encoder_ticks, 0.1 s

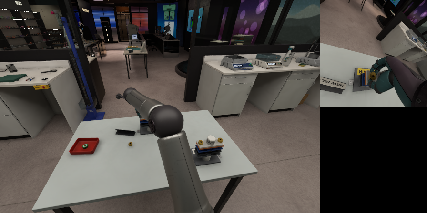R joints -9 44 6 58 -37 56 61, 737 75 155, 0 0 -100, 84 -55 0, 23, tips 14 29 124, 24 66 125, 6 67 125, -9 40 61, -21 40 54. Torso joints 586. Base. Camera 29 132 672, 81 -22 -54, -26 -97 0
1945,2548,2118,2706,1633,2687,2737,23,14,29,124,24,66,125,6,67,125,-9,40,61,-21,40,54,586,0,0,2048

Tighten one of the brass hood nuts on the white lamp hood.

2118,2523,2310,2777,1694,2532,2341,25,14,28,123,24,68,125,6,67,125,-10,40,61,-20,40,54,586,0,0,2048
